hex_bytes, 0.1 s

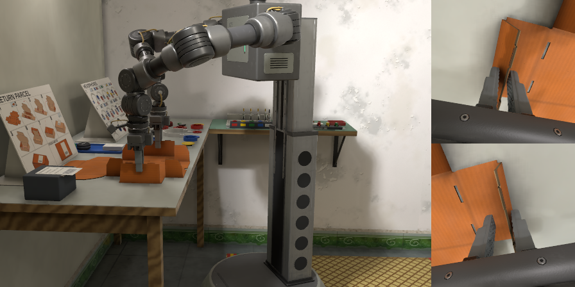R -225 405 1795, 0 100 -5, 6 5 100, 24. L -245 405 1460, 1 100 5, 6 -5 100, 13. Base. Camera 459, 0 22 98, 100 0 0

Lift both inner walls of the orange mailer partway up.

7FC81F81C7E07FE806FFF7F77DD81A82C8087FDFFF800800800
